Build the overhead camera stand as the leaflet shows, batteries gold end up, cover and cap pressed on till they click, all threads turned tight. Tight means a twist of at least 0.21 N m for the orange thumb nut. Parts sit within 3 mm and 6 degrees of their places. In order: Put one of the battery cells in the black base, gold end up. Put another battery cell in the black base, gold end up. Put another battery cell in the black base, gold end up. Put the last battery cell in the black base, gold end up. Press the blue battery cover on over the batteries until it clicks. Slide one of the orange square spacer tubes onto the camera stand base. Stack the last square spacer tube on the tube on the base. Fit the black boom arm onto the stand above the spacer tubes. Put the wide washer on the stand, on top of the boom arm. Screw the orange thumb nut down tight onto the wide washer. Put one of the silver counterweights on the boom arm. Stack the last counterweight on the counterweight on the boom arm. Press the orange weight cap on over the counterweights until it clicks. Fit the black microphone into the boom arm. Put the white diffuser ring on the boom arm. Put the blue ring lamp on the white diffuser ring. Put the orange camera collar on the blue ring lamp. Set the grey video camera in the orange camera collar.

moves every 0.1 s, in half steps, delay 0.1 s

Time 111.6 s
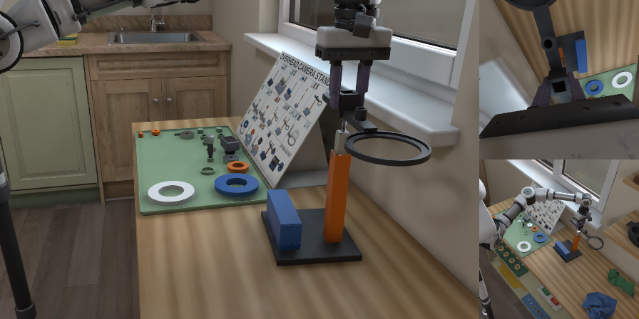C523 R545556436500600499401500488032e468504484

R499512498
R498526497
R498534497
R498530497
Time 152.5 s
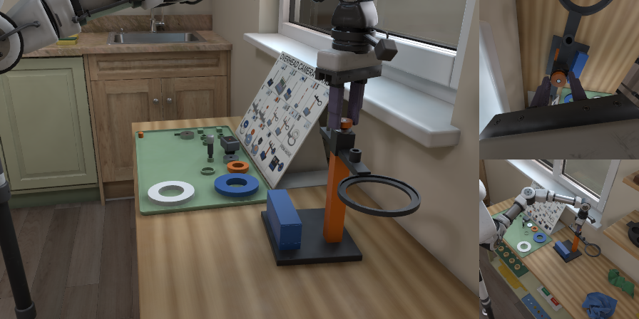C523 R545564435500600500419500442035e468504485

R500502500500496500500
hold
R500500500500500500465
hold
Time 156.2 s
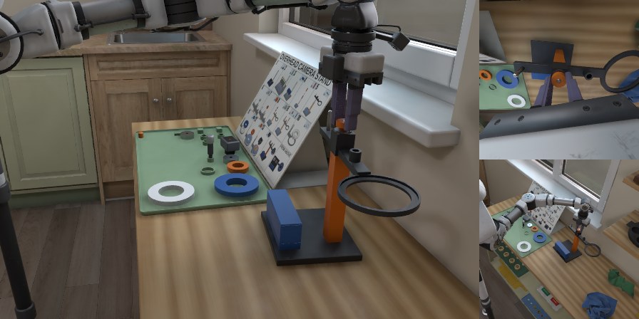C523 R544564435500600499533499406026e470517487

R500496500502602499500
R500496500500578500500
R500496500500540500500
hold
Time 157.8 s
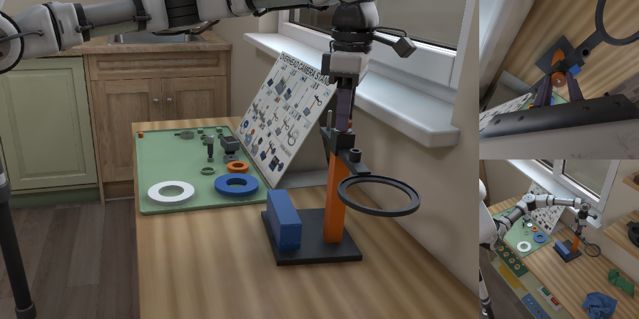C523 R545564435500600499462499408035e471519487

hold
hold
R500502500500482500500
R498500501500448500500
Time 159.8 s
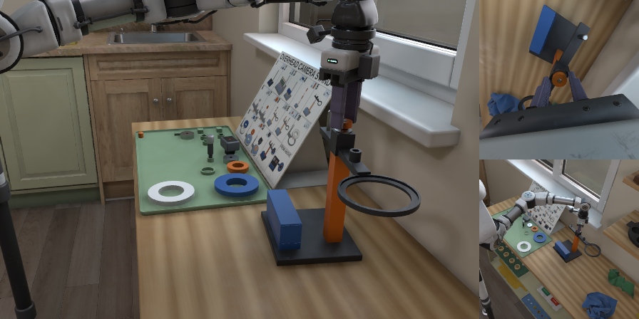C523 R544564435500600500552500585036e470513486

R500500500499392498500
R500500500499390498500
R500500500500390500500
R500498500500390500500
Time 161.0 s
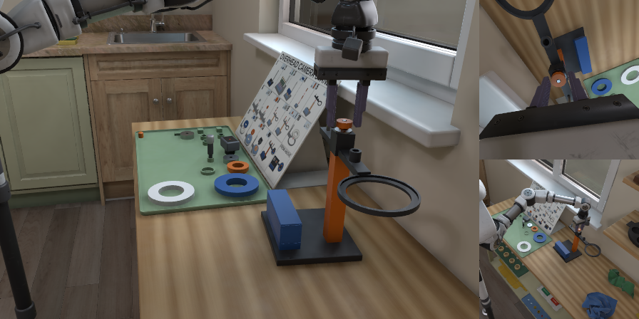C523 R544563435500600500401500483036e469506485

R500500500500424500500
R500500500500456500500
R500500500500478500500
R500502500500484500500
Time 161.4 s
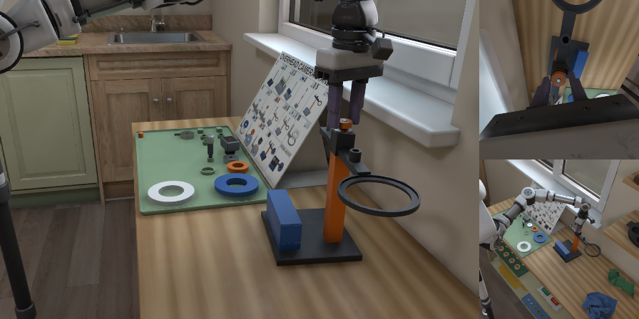C523 R545564435500600500415500448036e468505485

R500502500500484500500
R500500500500486500500
R500500500500492500500
R500500500500496500500
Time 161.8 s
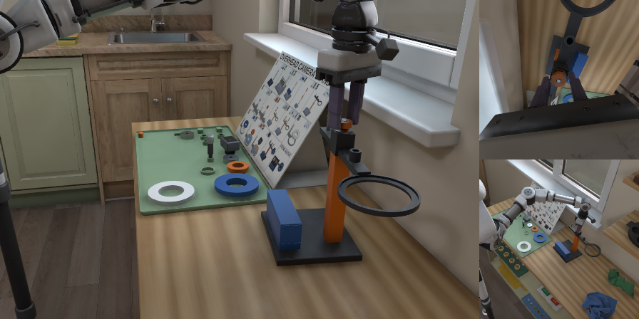C523 R545564435500600500420500440036e468504485

hold
hold
R500500500500500500464
hold
hold
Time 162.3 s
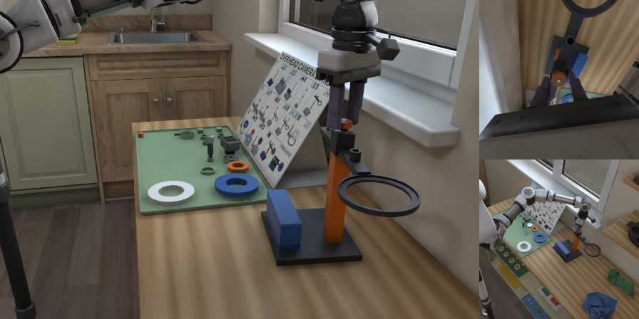C523 R545564435500600500421500439030e468504485

hold
hold
hold
R499500498500520500500
R499500498500556500500
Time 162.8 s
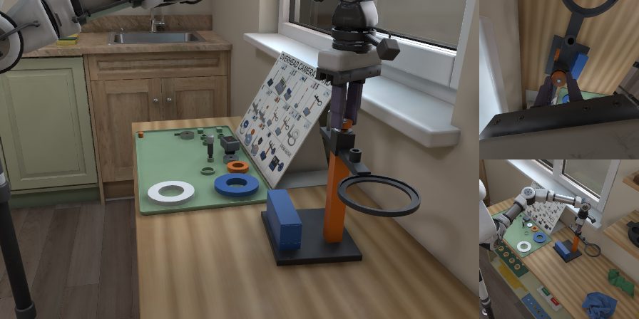C523 R545564435500600500418500443026e468504485

R499500498500588500500
R499500498500604500500
R497500499500610500500
R497500499500614500500
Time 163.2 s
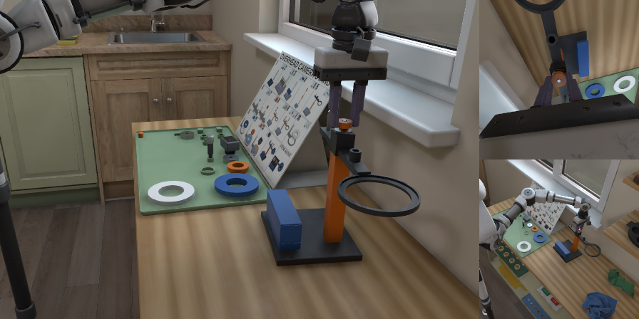C523 R545564435500600500400500505026e469507486

R497500499500614500500
R497498499500614500500
R496498498501614502500
R496498498501614502500
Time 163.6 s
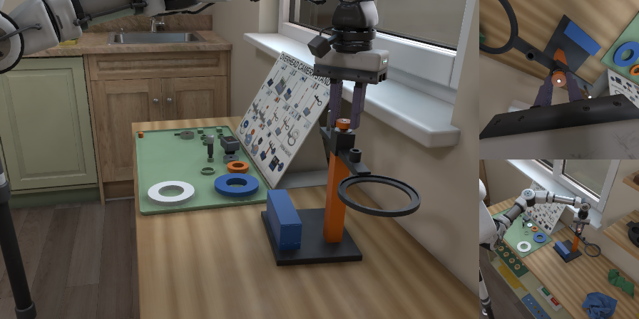C523 R545564435501600500433501574026e469509486

R496498498501614502500
R497498499501614502500
R496498500501614502500
R496498500501614502500
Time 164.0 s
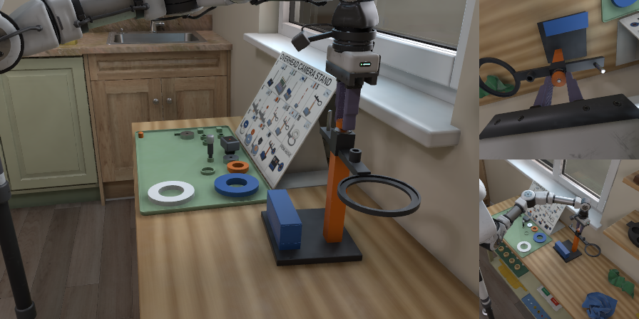C523 R545564435501600500505500600026e470512486

R496498500501614502500
R496498500501614502500
R496498500501614502500
R496498500501614502500
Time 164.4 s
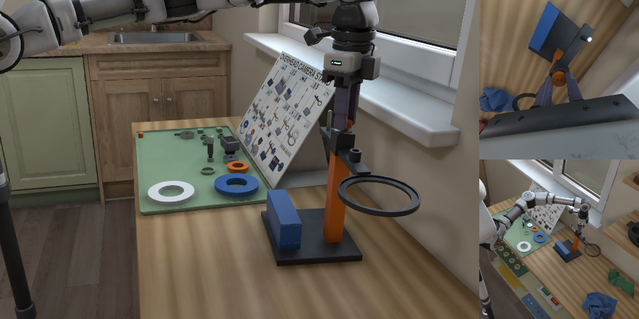C523 R545564435501600499574500567026e470513487

R497498502501614502500
R497498502501614502500
R498498501502614499500
R498498501502612499500
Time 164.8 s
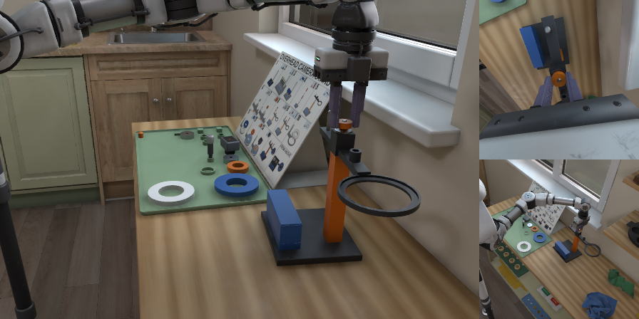C523 R545564435500600499600500494026e470515487

R498498501502612499500
R498498501500614500500e501514502
R498496501500614500500
R498496501500612500500
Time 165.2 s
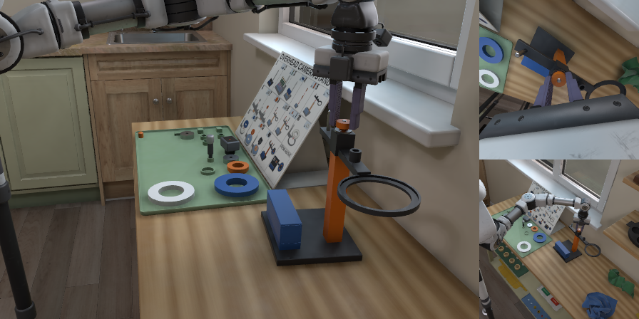C523 R545564435500600499573499432026e470517487

R498496501502612499500
R500496500502612499500
R500496500500608500500
R500496500500602500500
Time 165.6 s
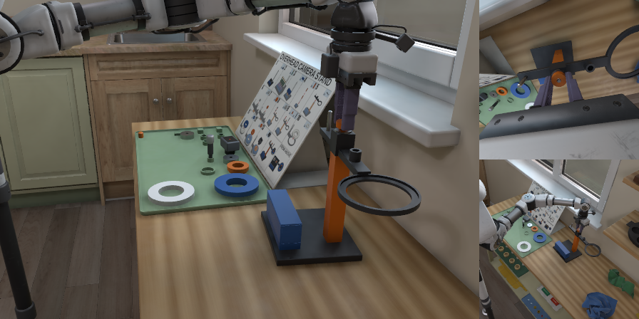C523 R545564435500600499505499400026e470518487

R500496500500578500500
R500496500502540499500
R500496500502512499500
hold
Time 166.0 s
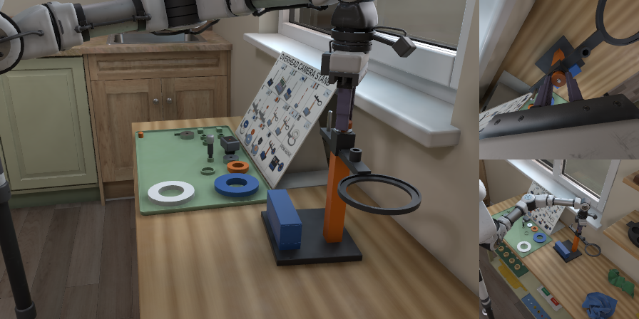C523 R545564435500600500461500408026e471518487

R499496498500500500500
R499496498500500500510
R500496500500500500509
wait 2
R500500500500494500500
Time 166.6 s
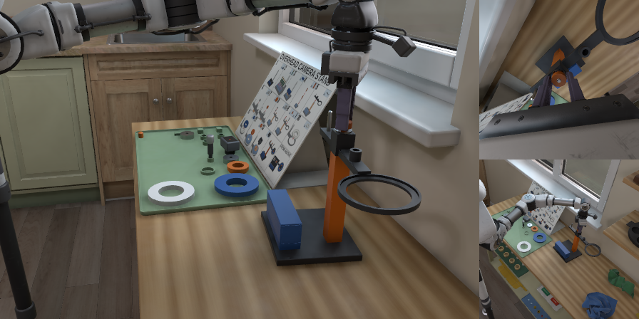C523 R545564435500600500461500408035e471518487

R500502500500464500500
R500502500500430500500
R498500501500406500500
R500500500500396500500
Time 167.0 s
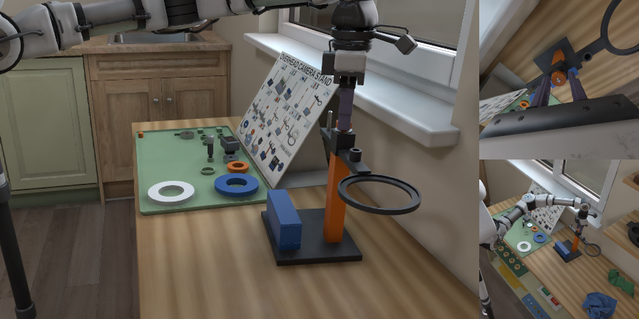C523 R545564435500600500492500400035e471518487

R500500500500392500500
R500500500500392500500
R500500500498392501500
R500500500498392501500
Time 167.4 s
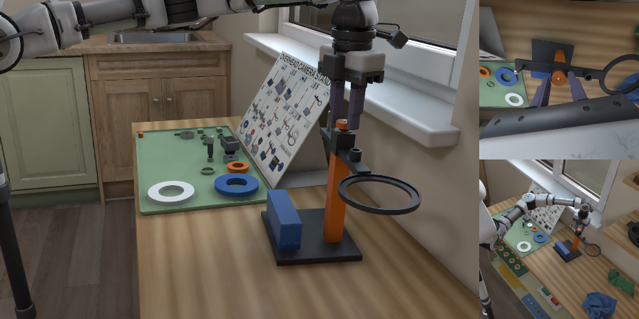C523 R544564435500600500562500421035e470516487

R500500500500392500500
R500500500500392500500e500500500
R500500500499390498500
R500502500500390500500
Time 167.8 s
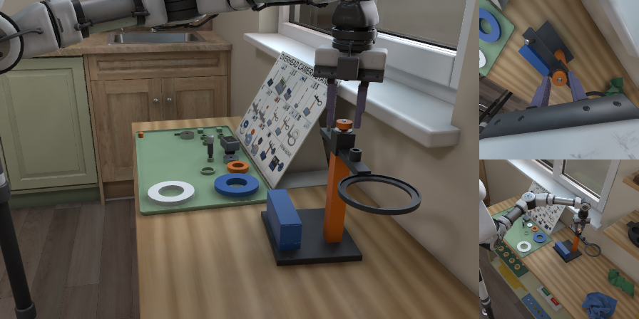C523 R544564435500600500599500485035e470516487

R500500500500392500500
R500500500500392500500
R498500501500392500500
R500500500500392500500
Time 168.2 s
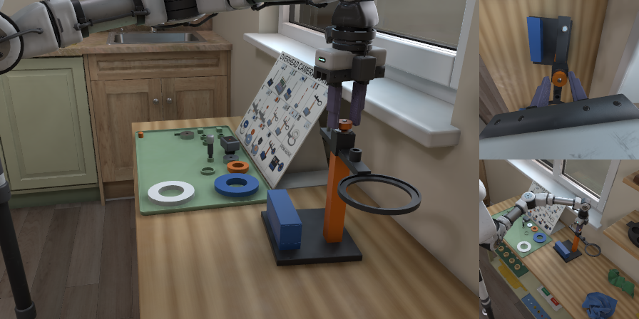C523 R545564435500600500582500557035e470514486

R500500500500390500500
R500500500500390500500
R500500500500392500500
R500498500499394498500
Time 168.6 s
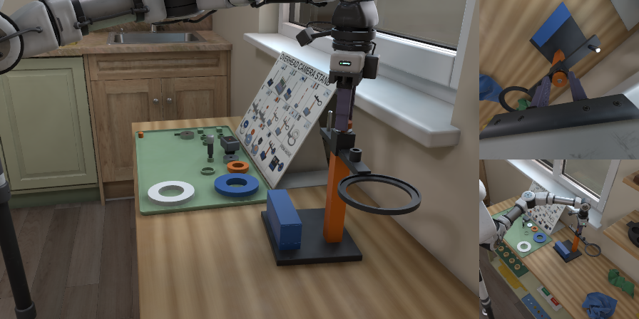C523 R544564435500600500520500598035e470512486

R500498500500398500500
R500500500500410500500
R500502500500440500500
R500502500500468500500
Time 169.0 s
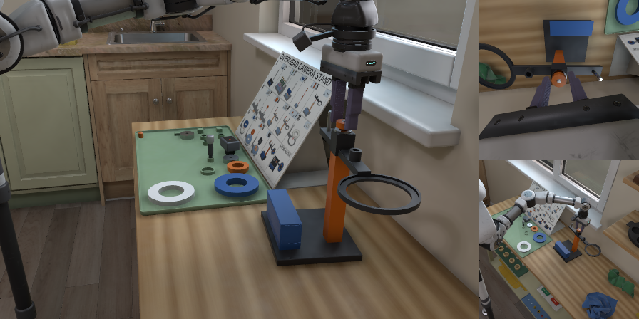C523 R545564435500600500455500589035e469510486

R500500500500482500500
R500500500500484500500
R500500500500486500500
R500502500500488500500
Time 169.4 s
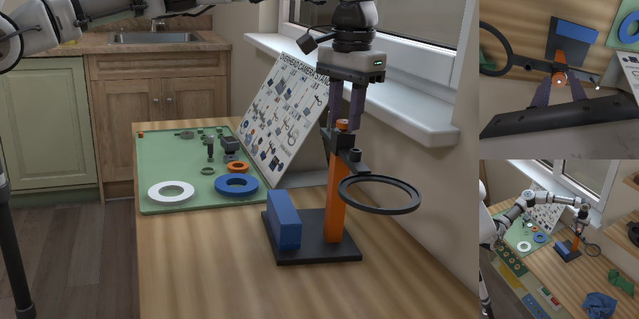C523 R544564435500600499443500582035e469510486

R500500500
hold
hold
R500500500500500500465
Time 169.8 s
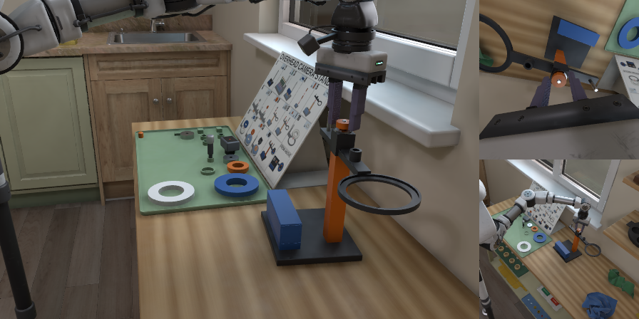C523 R544564435500600499440500580035e469510486

hold
hold
hold
hold
hold
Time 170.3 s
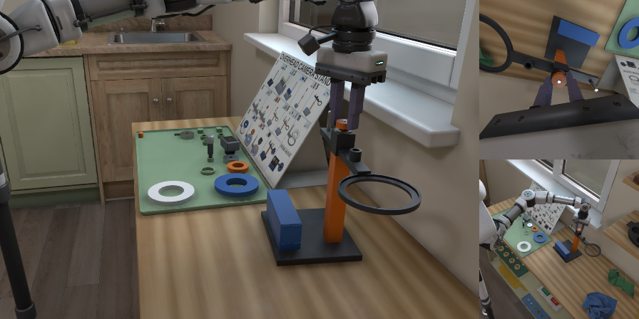C523 R545564435500600499439501580027e469510486

R498500501500520500500
R498500501500554500500
R498500501500586500500
R500500500500604500500
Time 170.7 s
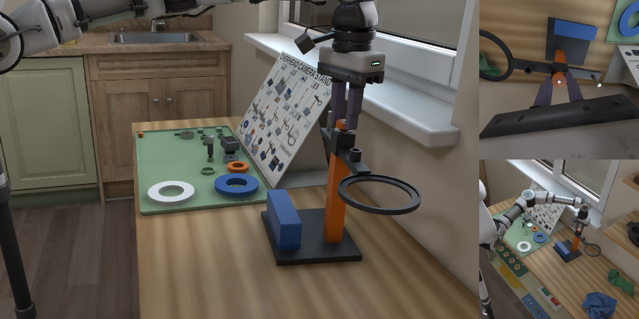C523 R545564435500600499468501595027e469511486

R500500500500612500500
R500500500500614500500
R500500500502612499500
R500500500502612499500
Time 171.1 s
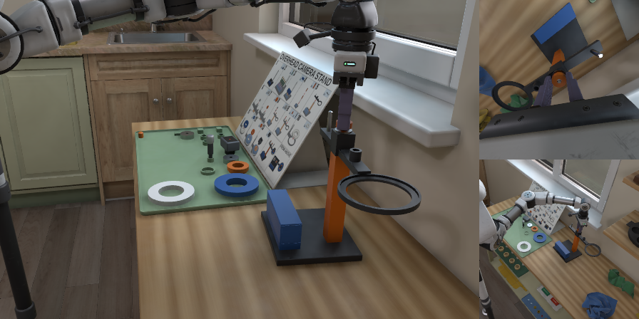C523 R545564435500600499543501590027e470513487

R500500500500612500500
R499500498500614500500
R499500498500614500500
R499500498502614499500
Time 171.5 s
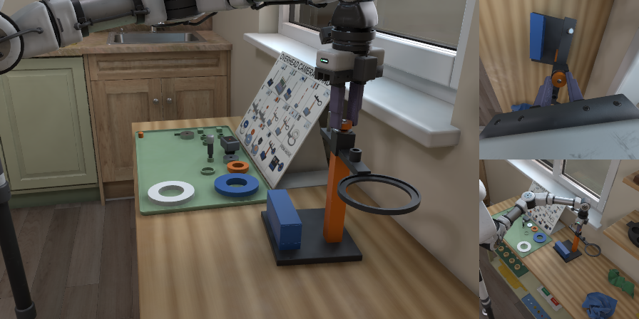C523 R545564436500600499594500533027e470515487

R499500498502612499500
R499500498500614500500
R499500498500610500500
R497500499500604500500
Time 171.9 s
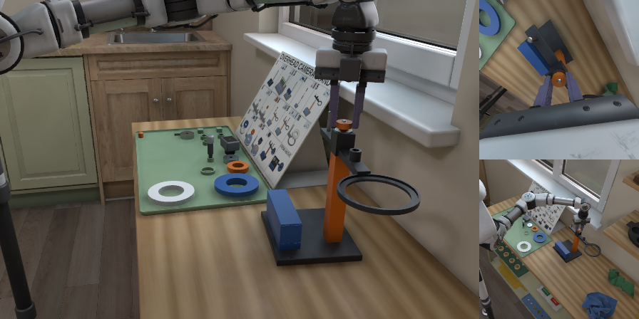C523 R545564436500600500591500458027e470516487

R496498498500578500500
R496498498500542500500
hold
hold
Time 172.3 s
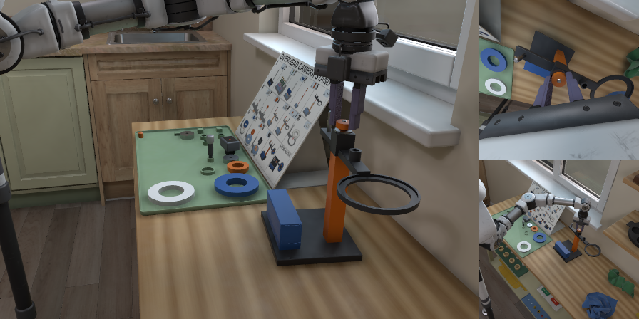C523 R545564435501600500571499429027e470516487

hold
R497498499501520502500
R497498499501536502500
R497498499500530500500
